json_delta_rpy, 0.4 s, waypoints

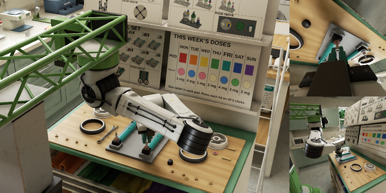R 567 -70 107, 25 21 -94, -64 77 0, 13. Base. Camera -693 -661 1059, 80 38 -47, 43 -90 1

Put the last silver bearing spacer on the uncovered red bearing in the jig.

{"arm": {"position": {"x": 0.2, "y": -0.2, "z": -20.5}, "grip": 0.00}, "base": {"forward": 0.1, "left": 0.0, "turn_left": 0.0}}
